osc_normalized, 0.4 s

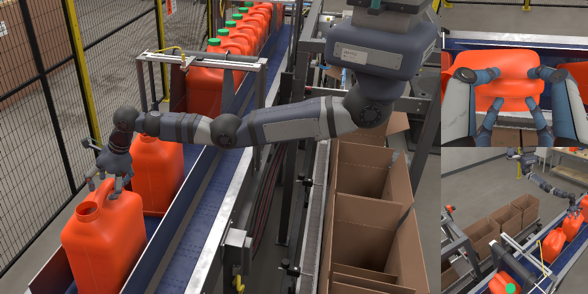R -304 614 802, -18 33 -93, 90 -31 -29, 68, tips 0 -43 146, 41 0 146, 0 41 146, -41 0 146. Base. Camera -841 -210 1538, 67 50 -55, 59 -80 -1

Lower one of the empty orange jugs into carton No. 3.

[0.000, 0.000, 0.000, 0.000, 0.000, 0.000, 0.09, 0.000, 0.034, 0.000, -0.038, 0.000, 0.000, 0.000, -0.038, 0.000, 0.026, 0.001, 0.000, 0.000, 0.000, 0.000]
